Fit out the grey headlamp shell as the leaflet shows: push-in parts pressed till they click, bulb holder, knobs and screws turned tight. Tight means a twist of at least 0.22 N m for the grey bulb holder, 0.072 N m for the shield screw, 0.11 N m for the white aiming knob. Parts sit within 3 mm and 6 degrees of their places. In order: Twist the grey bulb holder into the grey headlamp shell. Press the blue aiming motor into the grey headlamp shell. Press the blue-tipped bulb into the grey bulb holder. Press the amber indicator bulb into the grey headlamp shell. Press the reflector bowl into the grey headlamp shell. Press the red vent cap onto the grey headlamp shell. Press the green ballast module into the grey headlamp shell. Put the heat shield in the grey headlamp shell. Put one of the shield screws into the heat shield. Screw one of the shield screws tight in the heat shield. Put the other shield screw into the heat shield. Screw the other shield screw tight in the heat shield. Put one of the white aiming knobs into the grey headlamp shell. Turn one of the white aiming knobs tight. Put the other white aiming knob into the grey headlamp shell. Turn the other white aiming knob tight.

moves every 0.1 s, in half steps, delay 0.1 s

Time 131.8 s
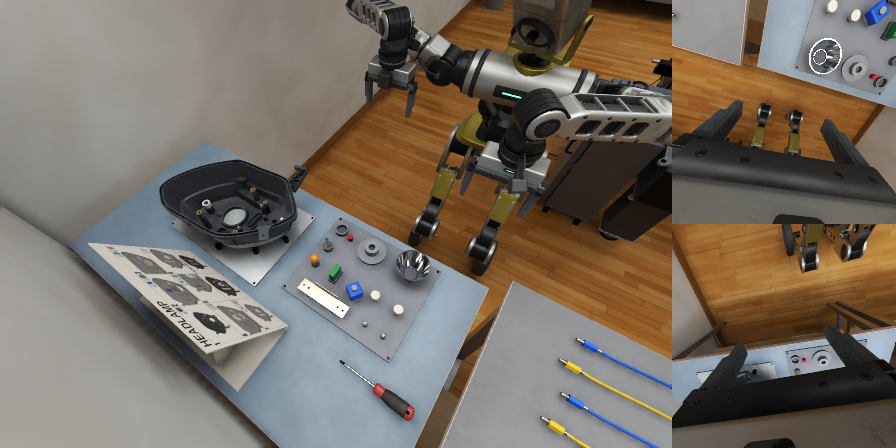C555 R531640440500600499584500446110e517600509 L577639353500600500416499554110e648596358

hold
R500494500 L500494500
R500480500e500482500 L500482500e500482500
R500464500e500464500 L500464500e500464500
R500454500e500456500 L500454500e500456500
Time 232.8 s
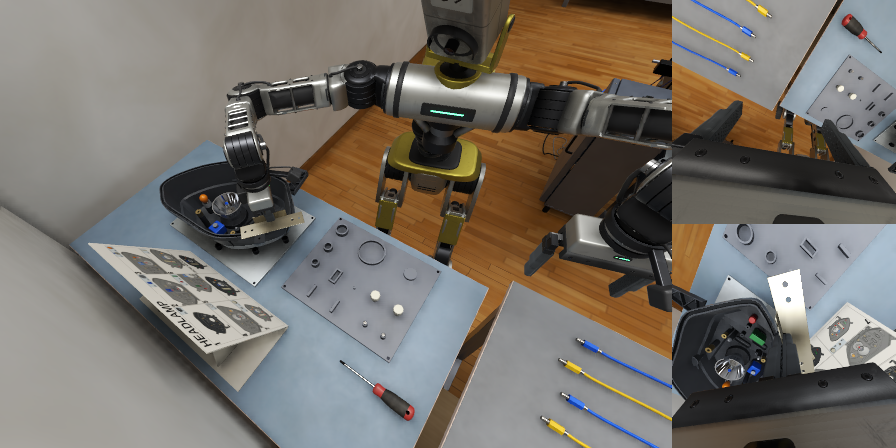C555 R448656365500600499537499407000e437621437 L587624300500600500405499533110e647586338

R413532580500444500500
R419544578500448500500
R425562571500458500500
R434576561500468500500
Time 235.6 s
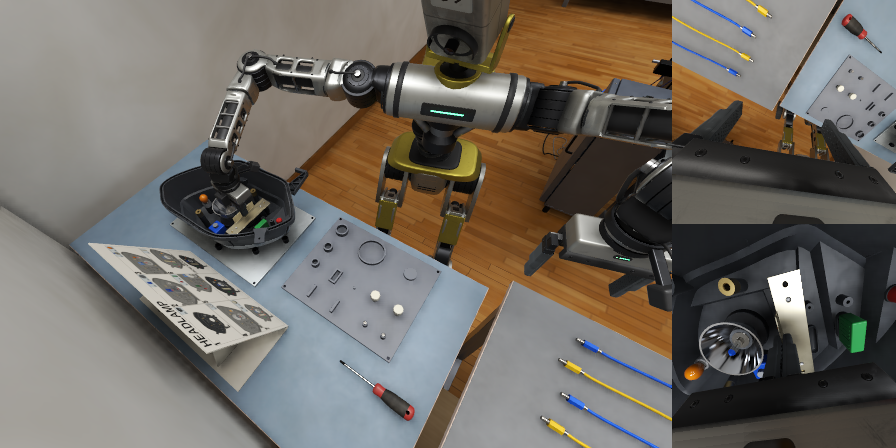C555 R420691391500600500578500438000e441617458 L587624300500600500405500533110e647586338

hold
hold
R500502500500500500512
hold
R500500500
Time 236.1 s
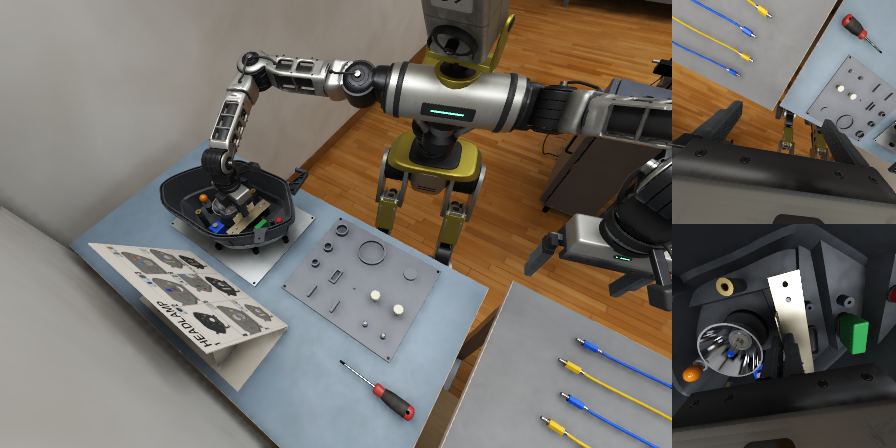C555 R420691391500600499578500438012e441616458 L587624300500600500405500533110e647586338

hold
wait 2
R500490500
R500476500
R503454497
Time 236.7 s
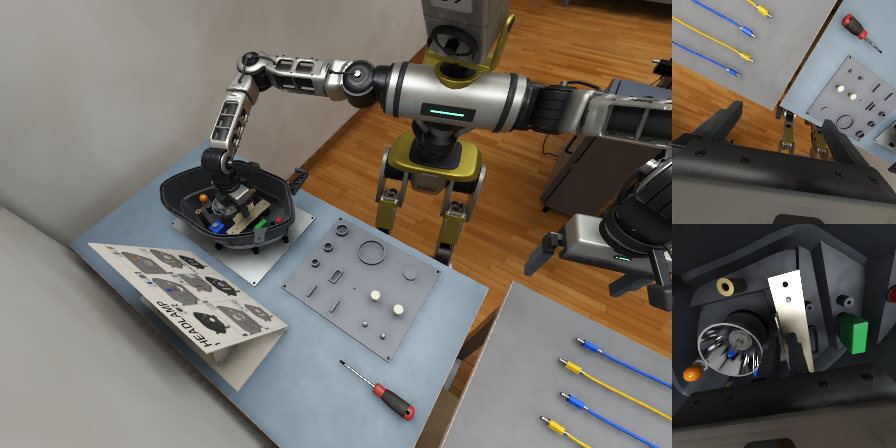C555 R420689391500600499578500438012e441616458 L587624300500600500405500533110e647586338

R512434491
R533424470500504500500
R555424450502510499500
R574442432502516499500
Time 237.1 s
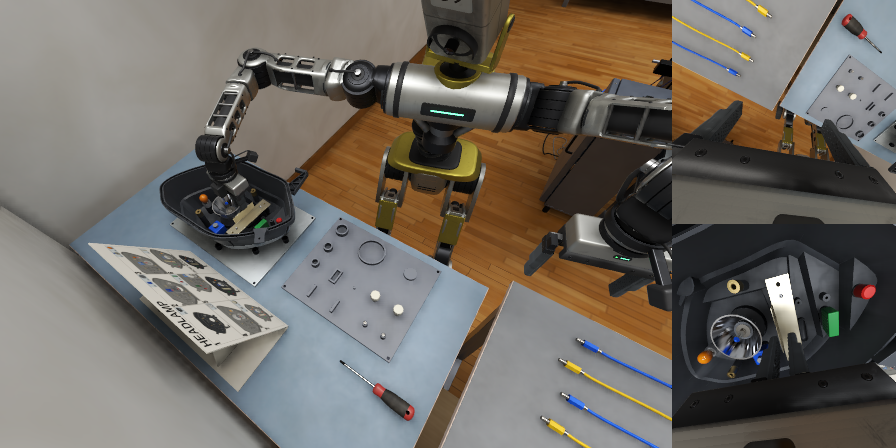C555 R425675387500600499577500436012e440617456 L587623300500600500405500533110e647586338

R584464424500524500508
R588482419500530500500
R591492416500534500500e491528407
R591502416500538500500e497524402
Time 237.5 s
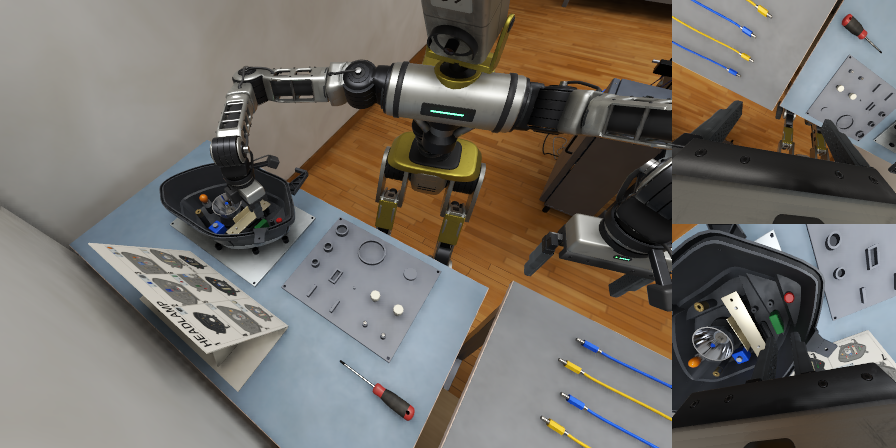C555 R444667370500600500563500423020e438623438 L587624300500600500405500533110e647586338

R592508418500538500500
R590514419500538500500
R590520419500538500500
R590526417497538499500
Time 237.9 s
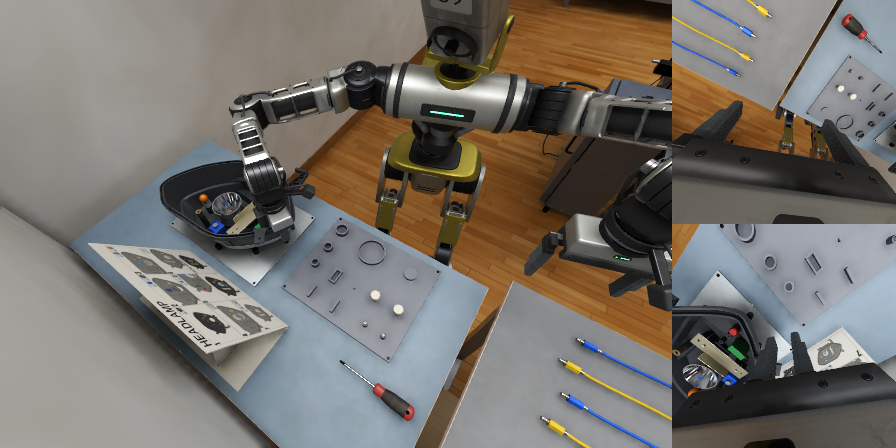C555 R464669351499600500539501408020e441629415 L587623300500600500405500533110e647586338

R588528419497536499500
R587532422500536500500
R587538420500538500500
R585544421498536501500
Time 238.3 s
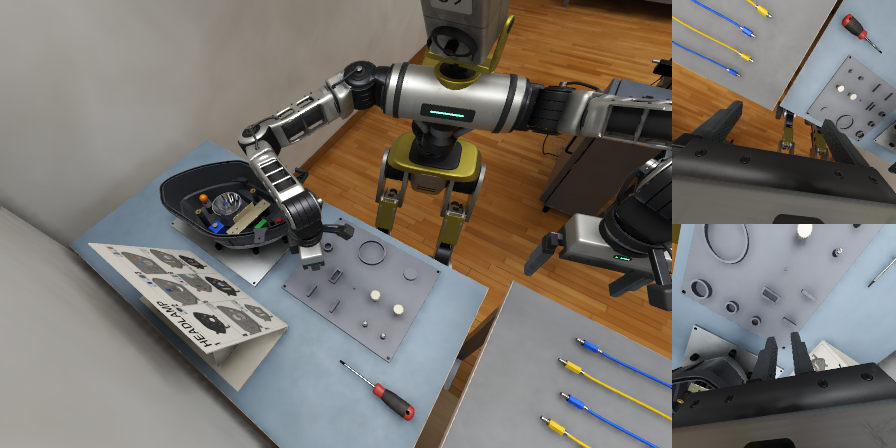C555 R484676334500600501511501401020e452634393 L587624300500600500405500533110e647586338

R584550424498532501500
R581558427498524501500
R575564434497518499500
R556570447497510499500
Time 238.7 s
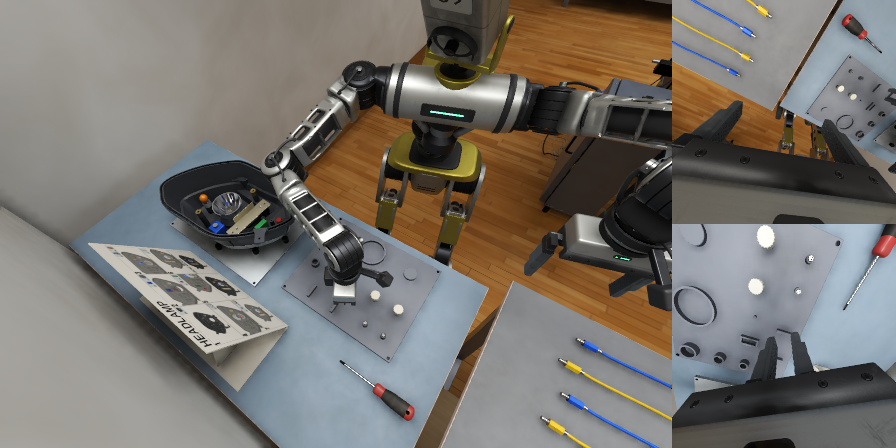C555 R502688317499600501490500401020e469639378 L587624300500600500405500533110e647586338

R537570464498504501500
R520556481
R506538493
R499524498
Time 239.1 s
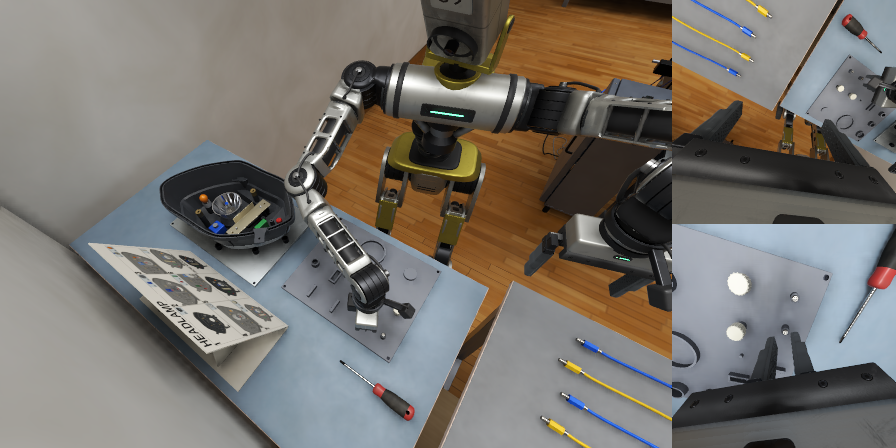C555 R510701310499600500486500401020e477644374 L587624300500600500405500533110e647586338

R498516501
R499508498
hold
hold
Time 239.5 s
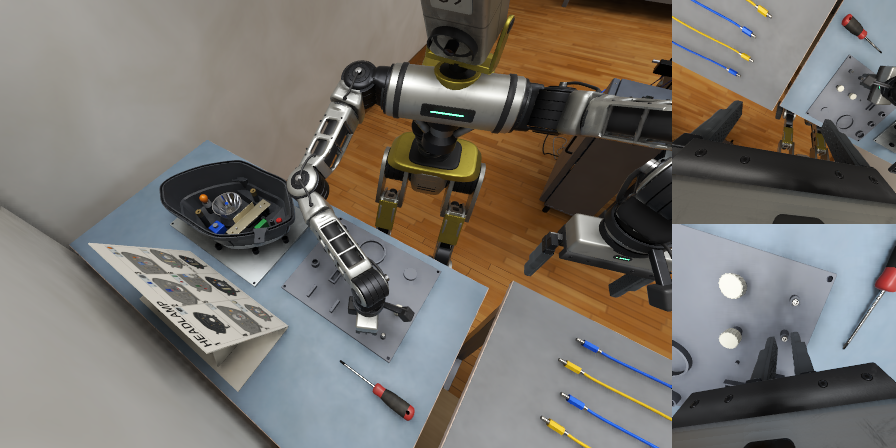C555 R510704310499600500486500401020e477644374 L587624300500600500405500533110e647587338

hold
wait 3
R499508503500500500491
R499516503
R499518503
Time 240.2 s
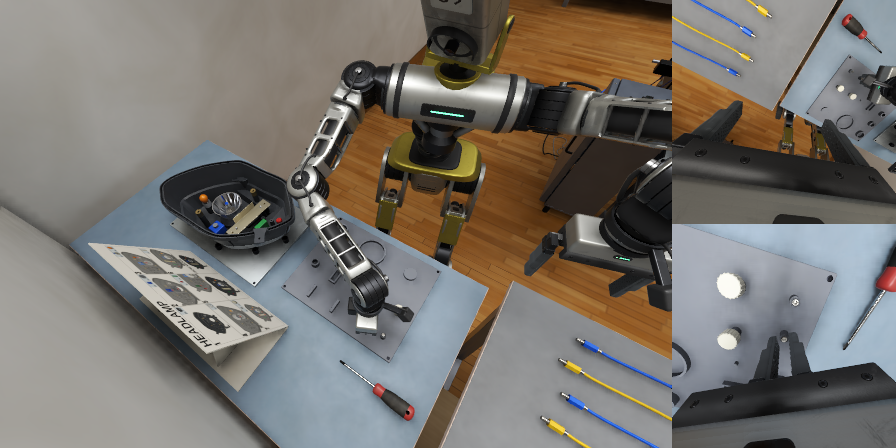C555 R509705310499600500486500401011e477645375 L587624300500600500405500533110e647587338

R501516502
R500512500
R500508500
hold
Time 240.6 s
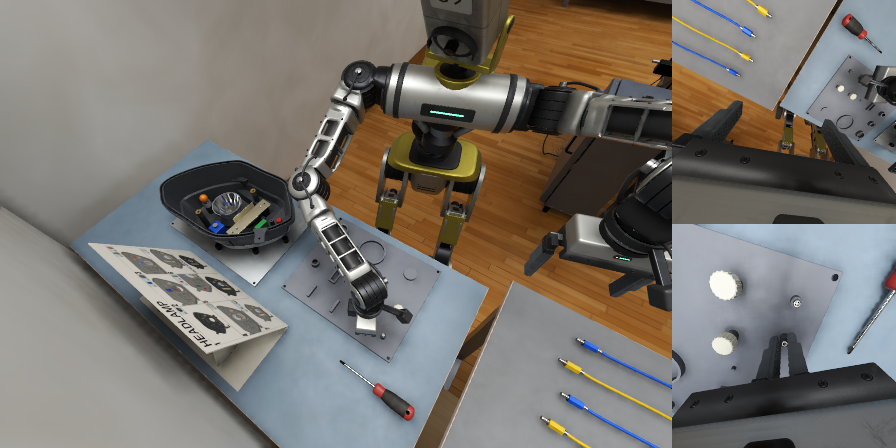C555 R509708310499600500486500401011e477646375 L587624300500600500405500533110e647587338

hold
R500502500500500500489
hold
hold
hold
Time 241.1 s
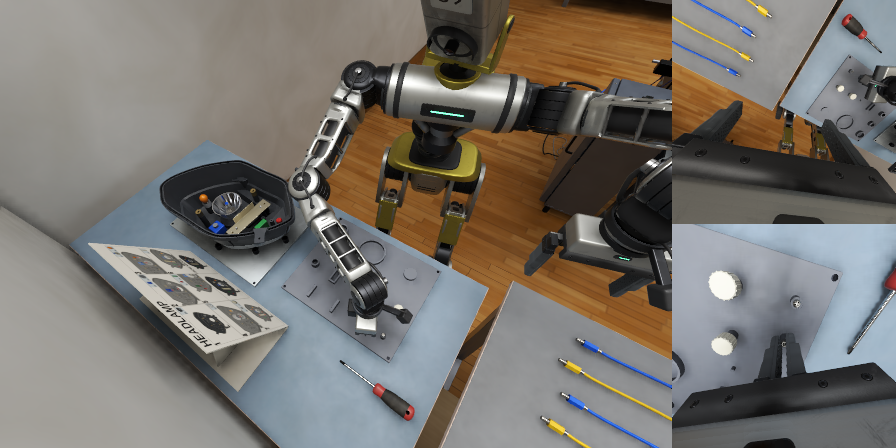C555 R509708310499600500486499401008e477646375 L587624300500600500405500533110e647587338

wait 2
R500492500
R501478502
R496454501
R490432506502502499500
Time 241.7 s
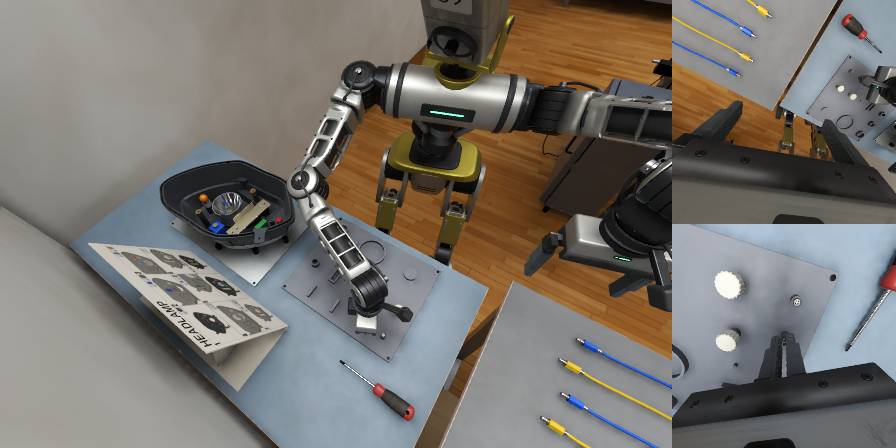C555 R509703311499600500486499401008e476644375 L587624300500600500405500533110e647587338

R471412518502506499500
R451406533500510500500
R432412545500516500500
R420422553502522499500
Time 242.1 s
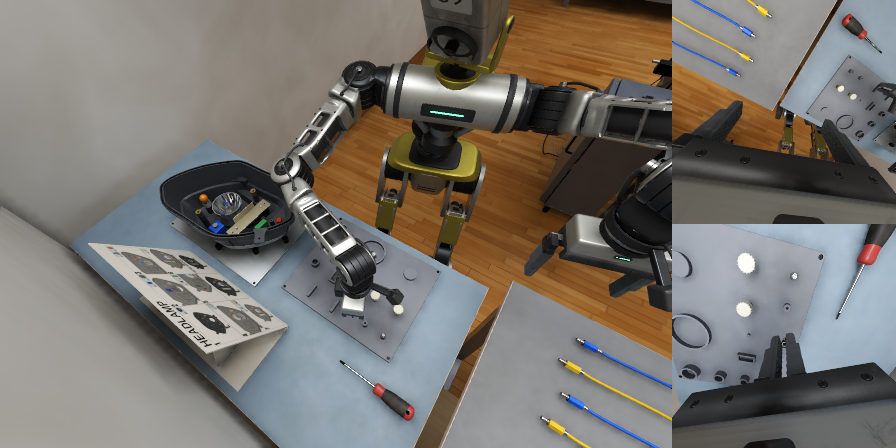C555 R499683317499600499479499402008e464636380 L587624300499600500405499533110e647587338

R412434559502528499500
R407444563502534499500
R405454564502536499500e438470576
R403460565501534502500e445468578
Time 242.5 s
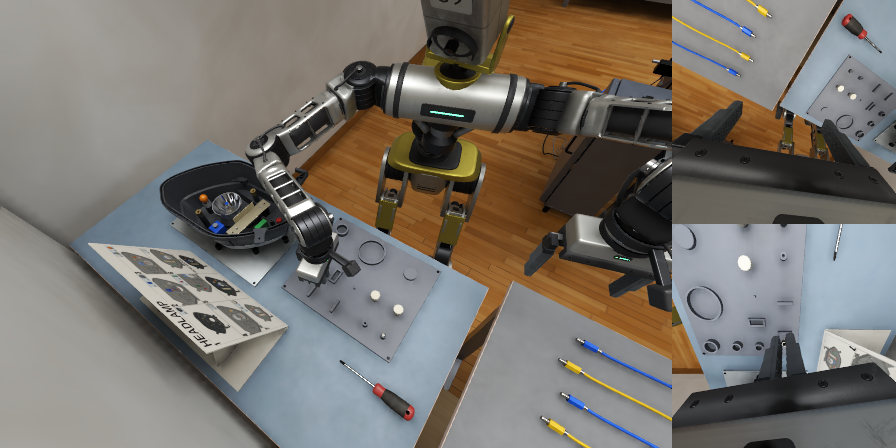C555 R479670331500600500456500410008e450630395 L587623300499600500405499533110e647586338

R399466566501534502500e453476581
R400472568502534499500
R398478569502534499500
R398486569500534500500
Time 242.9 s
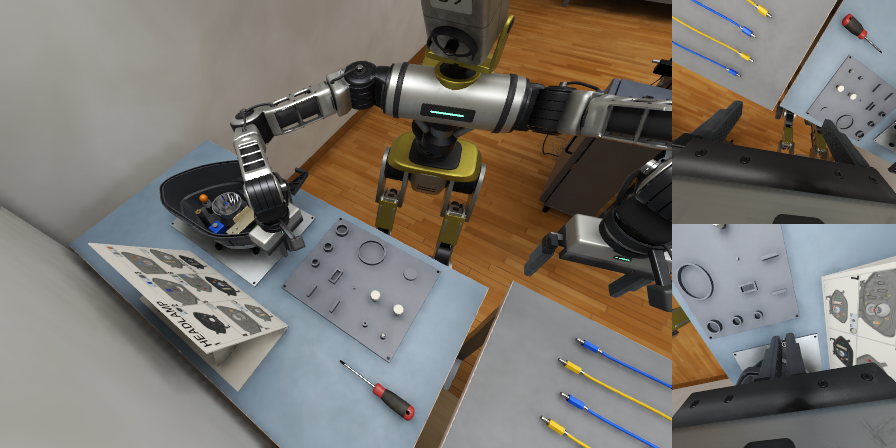C555 R457664346500600500434500424008e441626414 L587624300500600500405499533110e647587338

R397492567500536500500
R397498567500534500500
R398510569501532502500
R400520568501528502500
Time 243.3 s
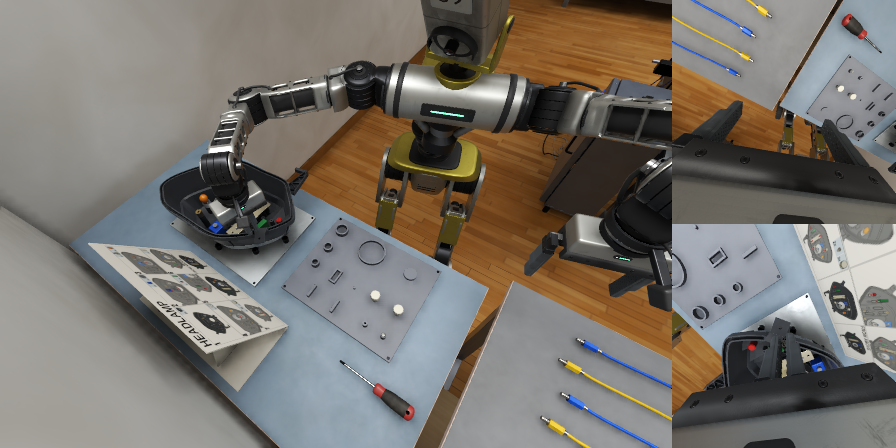C555 R434664361500600500417500444008e438623432 L587624300499600500405499533110e647586338

R405538564500522500500
R413554556500518500500
R437568542501510502500
R461572526501504502500
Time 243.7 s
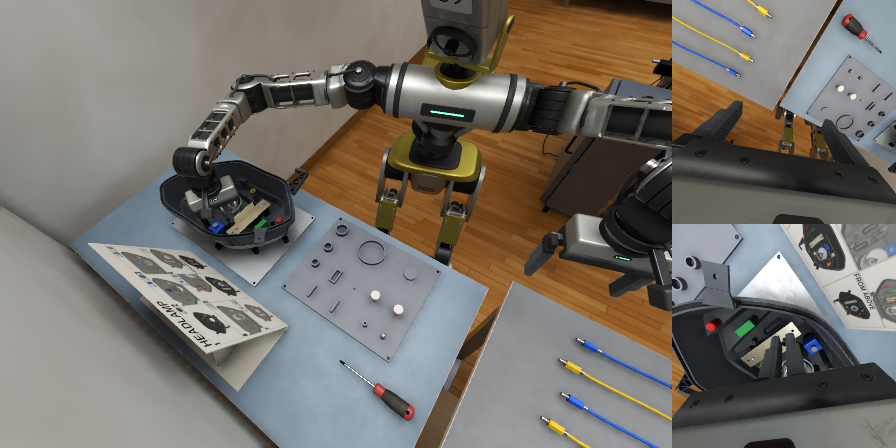C555 R416675373500600500410500456008e438623442 L587623300500600500405500533110e647586338

R481558512
R493538505
R500524500
R502514499
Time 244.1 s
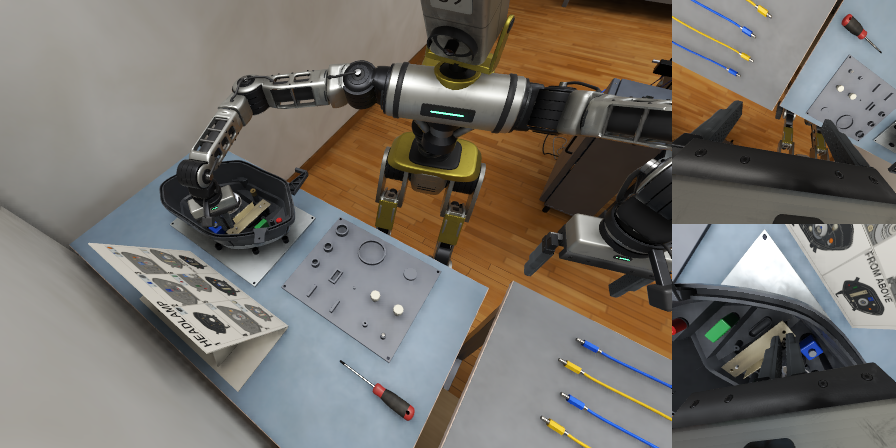C555 R413685375500600500410500456008e438624442 L587624300500600500405500533110e647586338

R502506499
R500502500
hold
hold
hold
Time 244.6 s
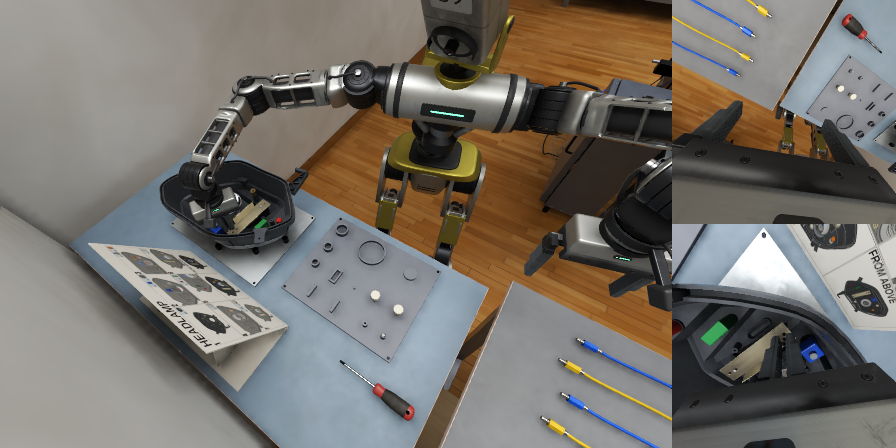C555 R413686375500600500410500456008e438625442 L587624300500600500405500533110e647586338

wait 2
R500502500
R502506499
R502510499
R500512500
R500512500
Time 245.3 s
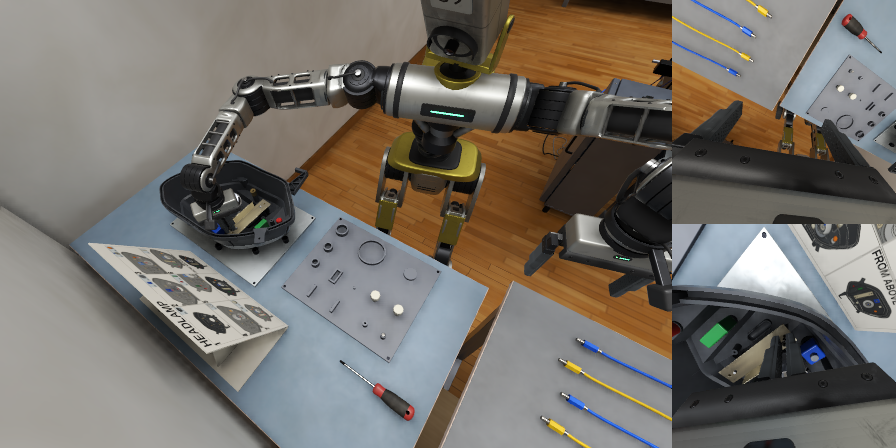C555 R414687374500600500410500456008e438625442 L587624300500600500405500533110e647586338

R500512500
R500510500
R500510500
R500512500
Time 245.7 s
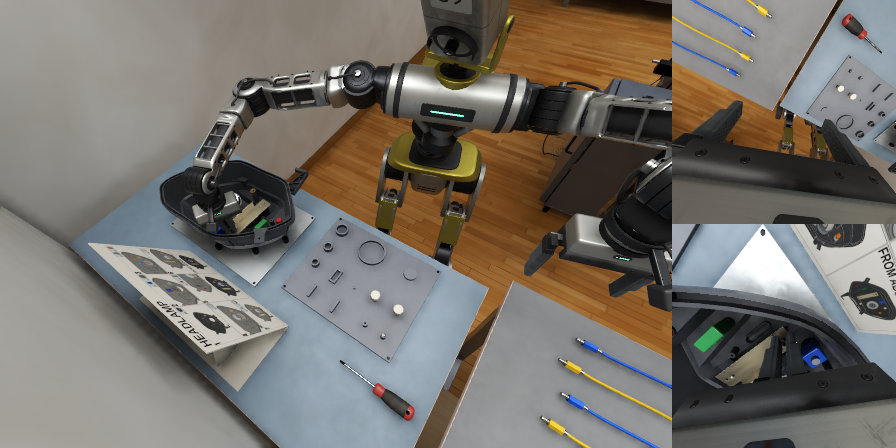C555 R414690374500600500410500456008e438626442 L587624300500600500405500533110e647586338

R500512500
R502512499
hold
R501502497
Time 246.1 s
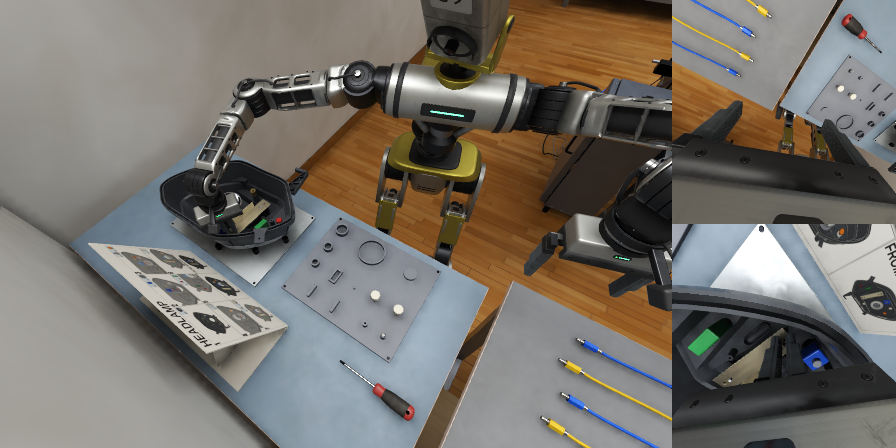C555 R414691375499600501410500456008e438626442 L587624300500600500405500533110e647586338

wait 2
R499502498500550500500
R497502497500600500500
R497502497498616501500
R497502497498618501500
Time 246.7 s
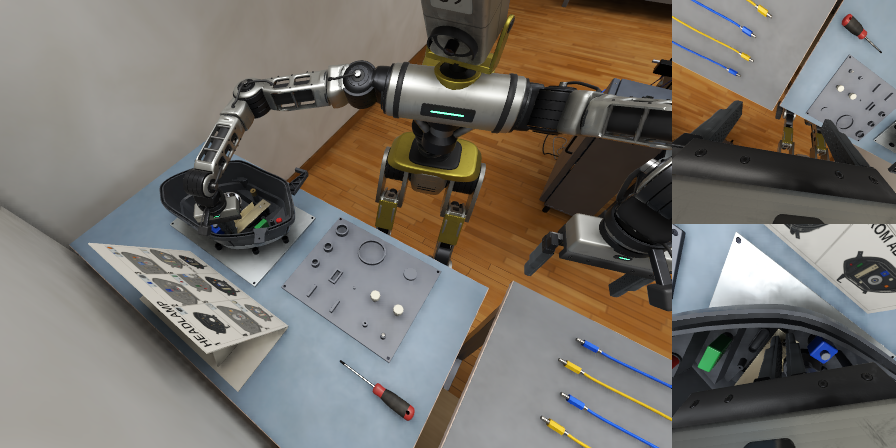C555 R413691375500600501400500502008e438626441 L587624300500600500405500533110e647586338

R497502499500618500500
R496500500500618500500
R498500501501620502500
R498500501501620502500
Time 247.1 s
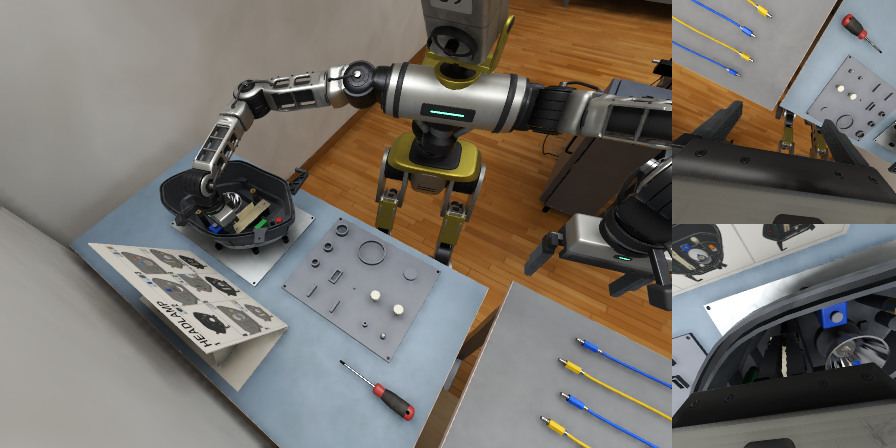C555 R412691375501600501439500579008e438627441 L587624300500600500405500533110e647586338

R499500503499620503500
R499500503498602501510
R499500498500518500505
R499500496500430500500
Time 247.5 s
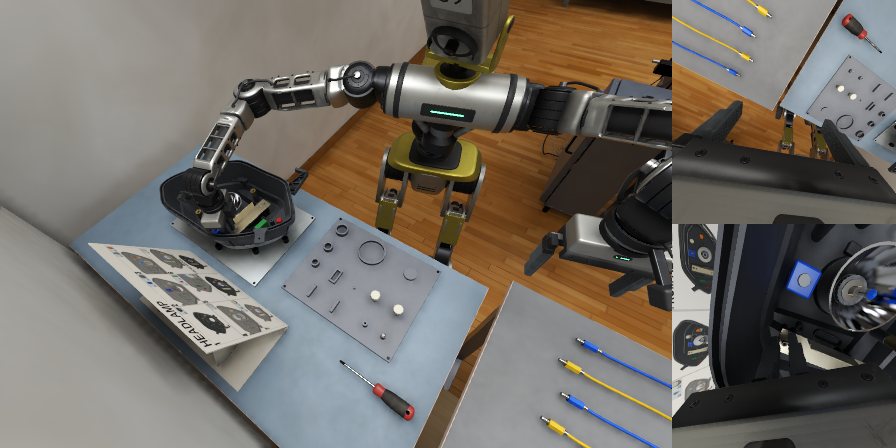C555 R412692375500600500509500600014e438627442 L587624300500600500405500533110e647586338

R500500496500390500500e499492498
R501500497500384500500
R503498497500382500500
R504500499500382500500
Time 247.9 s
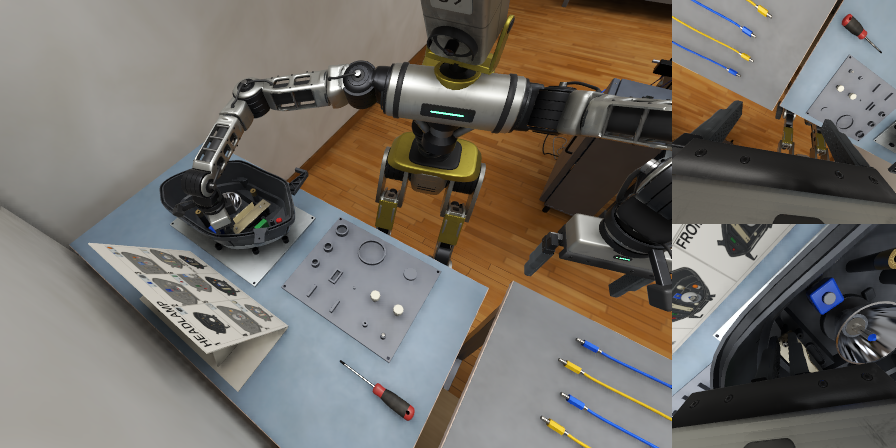C555 R412691375500600500435500576013e438626441 L587624300500600500405500533110e647586338

R504500499499382498500
R504500499499382498500
R504502500500382500500
R503502501500398500487
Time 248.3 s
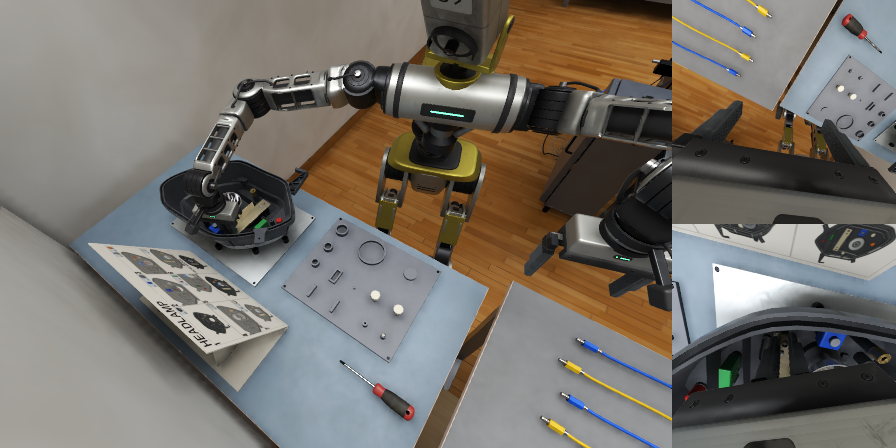C555 R413692374500600500400500496013e438626441 L587624300500600500405500533110e647586338

R500500500500482500500
R497500499500572500500
R496500500500610500500
R496500501500618500500
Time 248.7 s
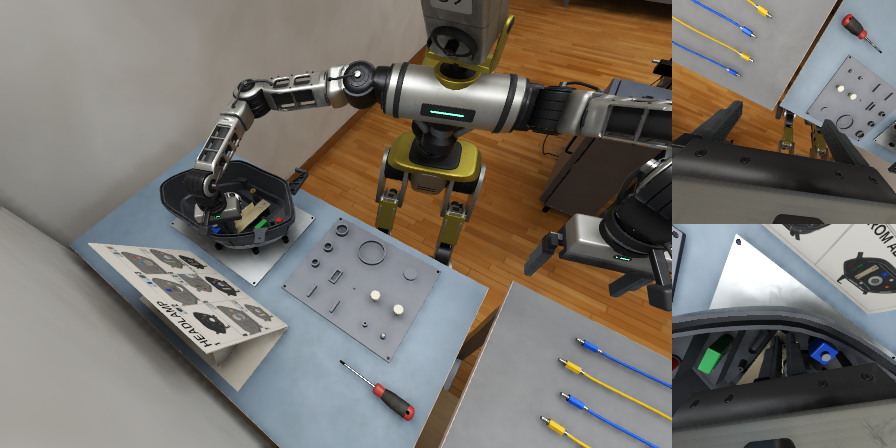C555 R413692374500600500400500503008e438627441 L587624300500600500405500533110e647586338

R496498501501618502500
R496498501501618502500
R499498503500618500500
R499498503500618500500
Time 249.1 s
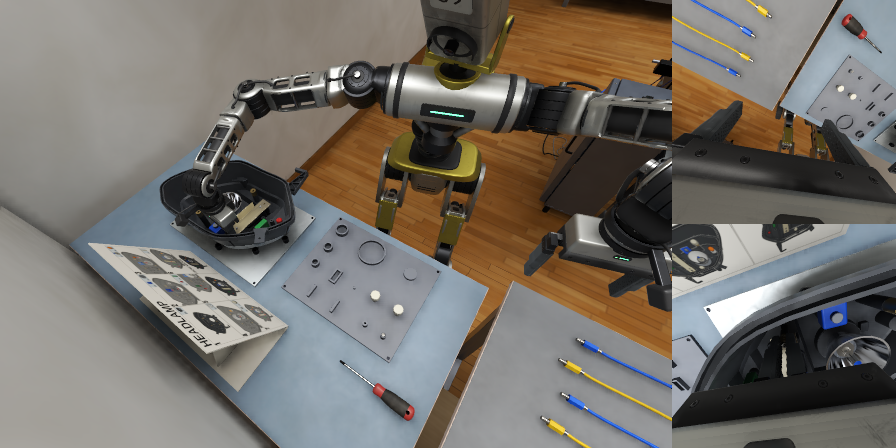C555 R412692375500600500440500580008e438627442 L587624300500600500405500533110e647586338

R499498503500618500500
R501498502500600500510
R500498500500518500505
R499500498500430500500e499494496
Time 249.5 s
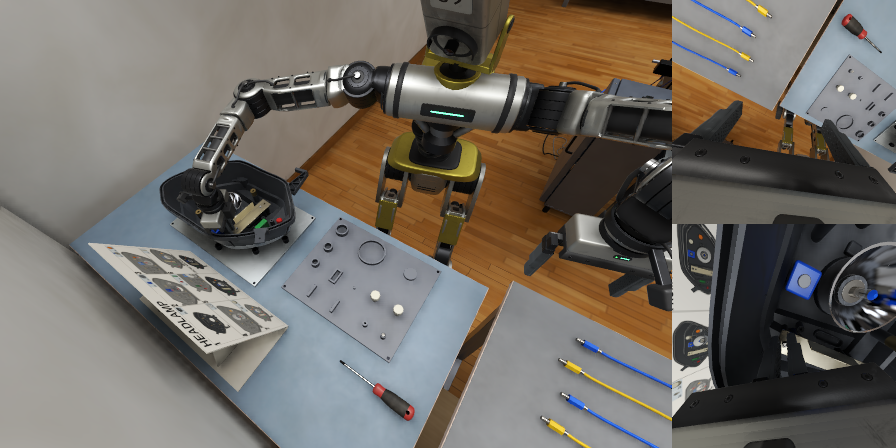C555 R412691375500600500510500600018e438627442 L587624300500600500405500533110e647586338

R501502497500390500500
R501500497500382500500
R503502497500382500500
R503502497500382500500
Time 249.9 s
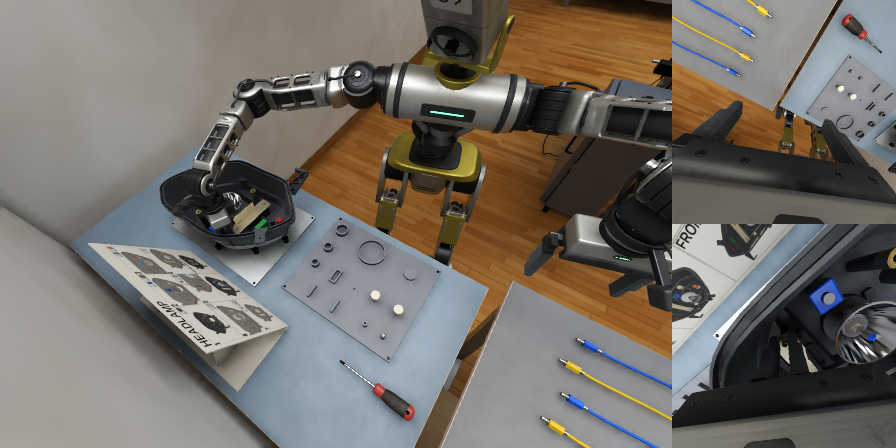C555 R412692375500600500435500576013e438626441 L587624300500600500405500533110e647587338

R504500499500382500500
R504500500500382500500
R504500500500382500500
R503500501499398498487
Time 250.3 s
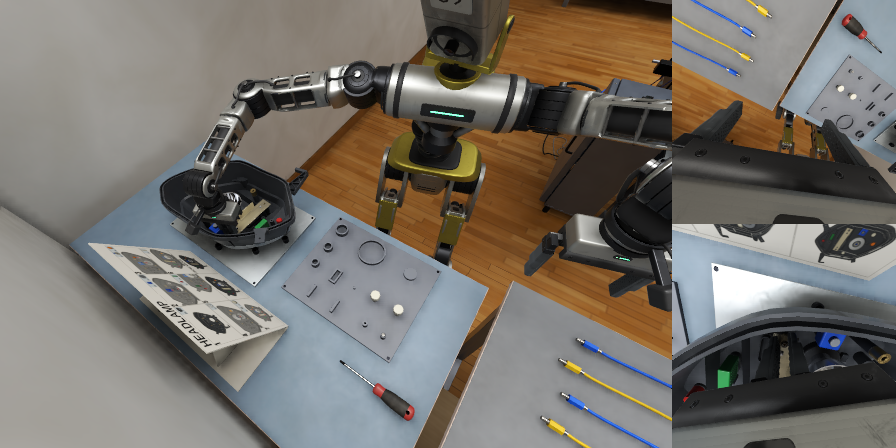C555 R413692374499600500400499496013e438627442 L587624300500600500405500533110e647587338

R500500500500482500500
R496500500500572500500
R496500500500610500500
R496500501500618500500
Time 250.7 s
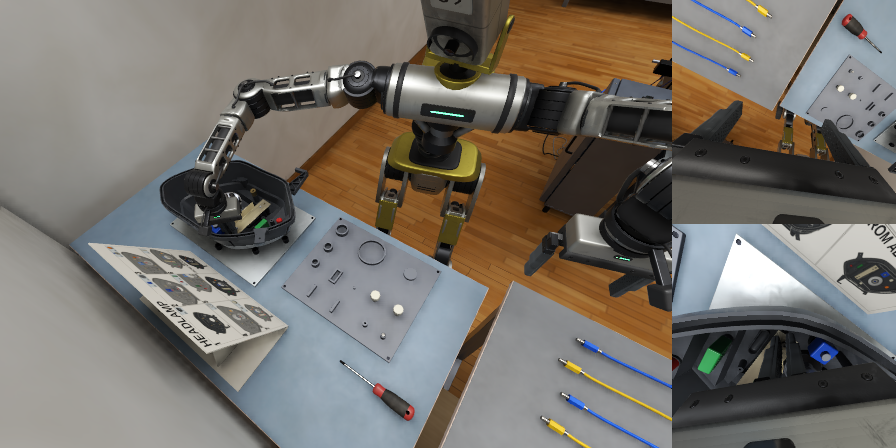C555 R413692374500600500400500503008e438627441 L587624300500600500405500533110e647587338

R496500501501618502500
R497500503503618501500e499494498
R497500503500618500500
R499500503500618500500
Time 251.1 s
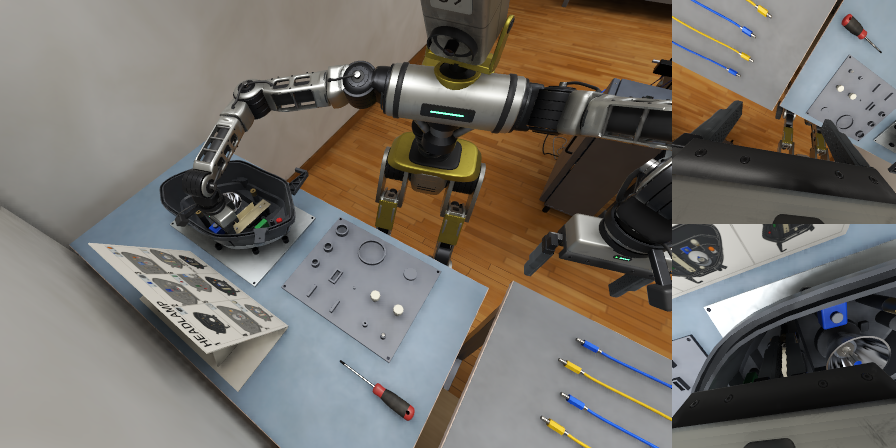C555 R412692375500600500440500580008e438626441 L587623300500600500405500533110e647586338

R500500504501618502500
R501500502500600500510
R502500499500518500505
R499500498500430500500
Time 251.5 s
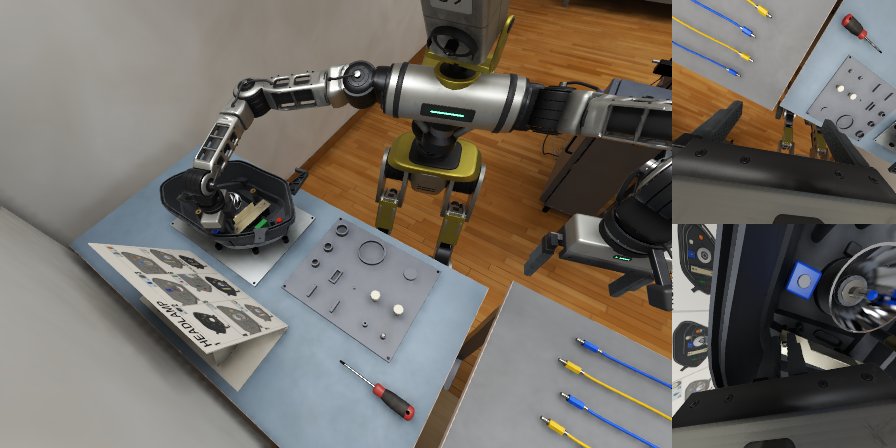C555 R412692375500600500510500600018e438626442 L587624300500600500405500533110e647586338

R500500496500390500500
R501500497500382500500
R503500497500382500500
R504500499500382500500
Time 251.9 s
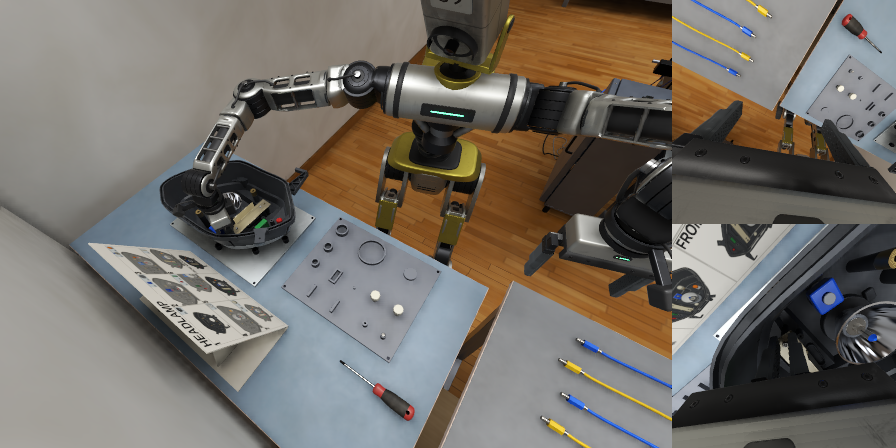C555 R412692375500600500435500576013e438627441 L587624300500600500405500533110e647586338

R504500499502382499500
R504500499500382500500
R504500499499382498500
R503500501499398498487
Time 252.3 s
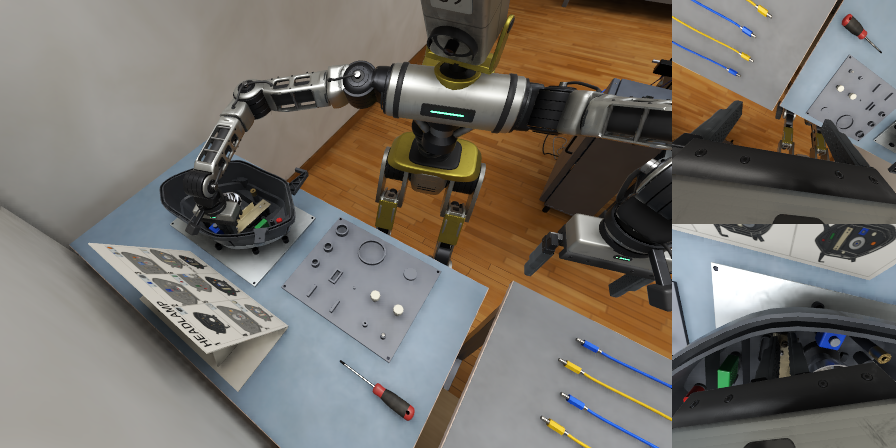C555 R413692374500600500400500496013e438627441 L587624300500600500405500533110e647586338

R500500500500482500500
R496500500501572502500
R496500500500610500500e499494498
R496500501500618500500
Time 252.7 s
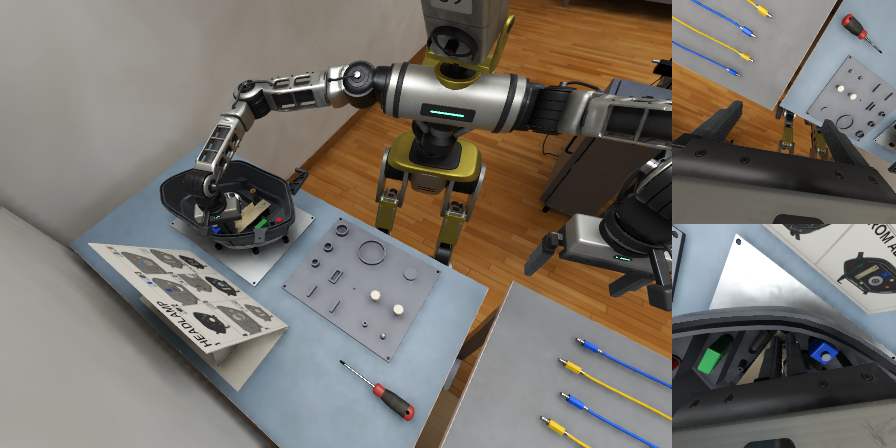C555 R413692374500600500400500503008e438626441 L587624300500600500405500533110e647586338

R496500501501618502500
R497500503501618502500
R497500503500618500500
R499500503500618500500
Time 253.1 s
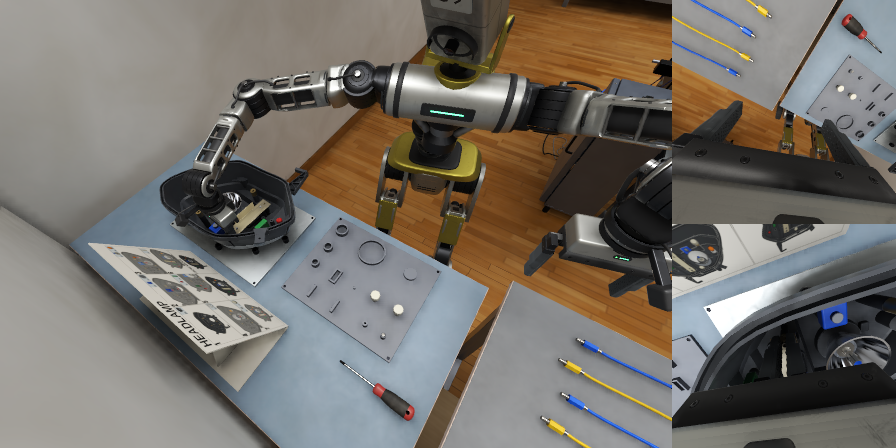C555 R412692375500600500440500580008e438626441 L587624300500600500405500533110e647586338

R499500503500618500500
R501500502501608502500
R501500502500568500500
R500500500500524500500
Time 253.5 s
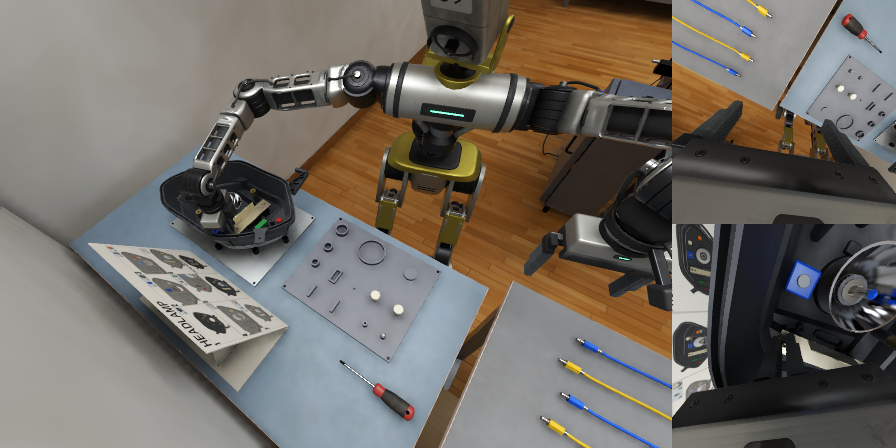C555 R412692376500600500517500599008e438626442 L587624300500600500405500533110e647586338

hold
hold
R500500496500450500510
R500500496499400498505
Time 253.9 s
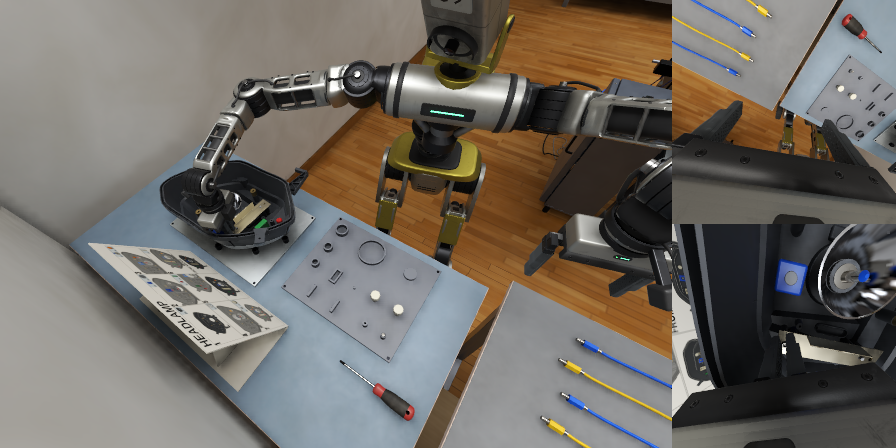C555 R412692376500600500517500599008e438627442 L587624300500600500405500533110e647586338

R502500495499384498500
R502500495500382500500
R503500497500382500500
R503500497499382498500
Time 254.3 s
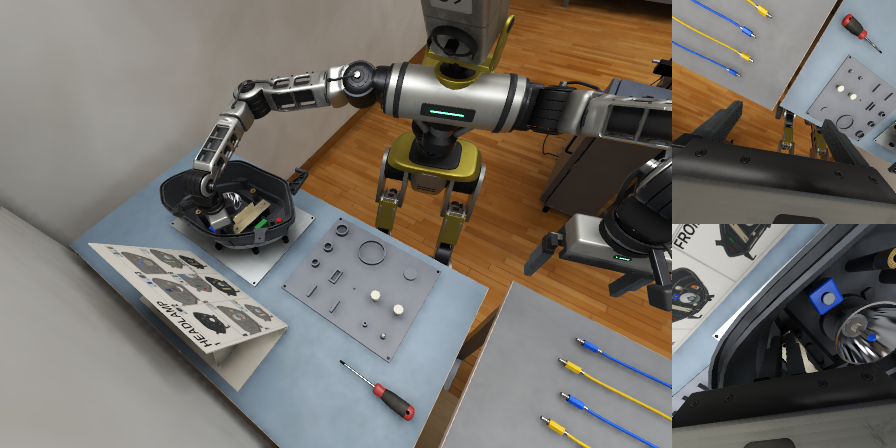C555 R412692375500600500435500576013e438627441 L587624300500600500405500533110e647586338

R504502499499382498500
R504502500500382500500e499490503
R504500500500382500500
R503498501499398498487
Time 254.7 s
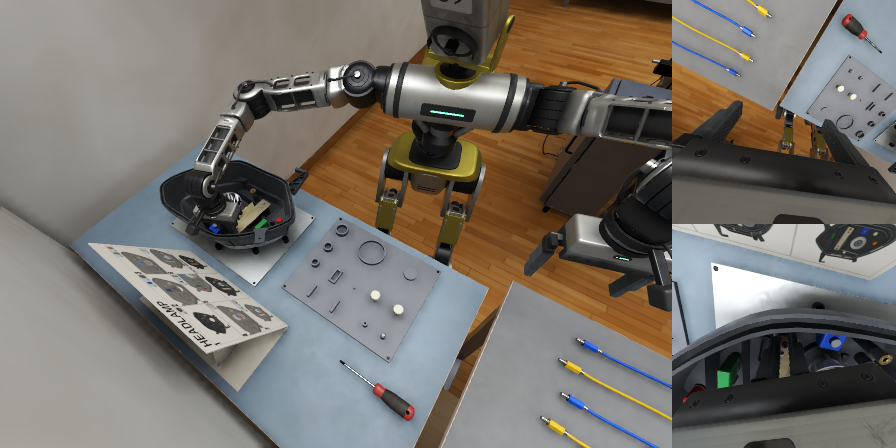C555 R413692374500600500400500496013e438626441 L587624300500600500405500533110e647586338

R500500500500482500500
R496500501501572502500
R496500500500610500500
R496500501500618500500
